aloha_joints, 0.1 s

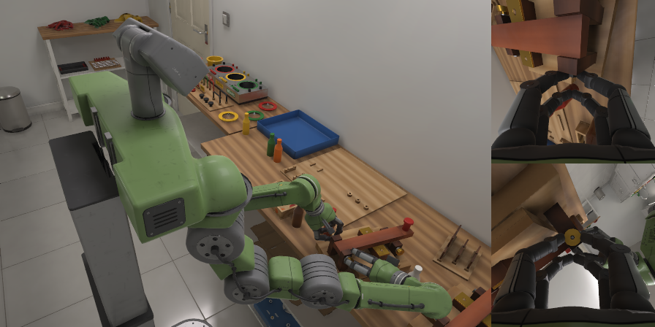R joints 31 23 46 14 133 -159 -91, 537 -236 104, -2 94 -34, -79 20 58, 20, tips 18 -18 146, 18 18 146, -18 6 143, -18 -6 143. L joints -39 -7 71 47 18 -99 54, 551 -117 93, 50 -13 -86, -84 20 -51, 8, tips 18 12 146, 18 -12 146, -18 -7 145, -18 4 145. Torso joints 708. Base. Camera -140 -634 961, 44 67 -59, 85 -52 4
[-0.685, -0.121, 1.232, 0.822, 0.312, -1.729, 0.949, 0.06, 0.018, 0.012, 0.146, 0.018, -0.012, 0.146, -0.018, -0.007, 0.145, -0.018, 0.004, 0.145, 0.535, 0.408, 0.804, 0.241, 2.327, -2.784, -1.582, 0.16, 0.018, -0.018, 0.146, 0.018, 0.018, 0.146, -0.018, 0.006, 0.143, -0.018, -0.006, 0.143, 0.708, 0.000, 0.000, 0.000]

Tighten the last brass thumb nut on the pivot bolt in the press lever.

[-0.685, -0.121, 1.231, 0.823, 0.311, -1.728, 0.948, 0.00, 0.018, -0.003, 0.138, 0.017, 0.010, 0.135, -0.018, 0.016, 0.133, -0.018, -0.018, 0.133, 0.535, 0.407, 0.807, 0.239, 2.330, -2.788, -1.584, 0.05, 0.018, -0.016, 0.145, 0.018, 0.015, 0.145, -0.018, 0.004, 0.142, -0.018, -0.004, 0.142, 0.708, 0.000, 0.000, 0.000]
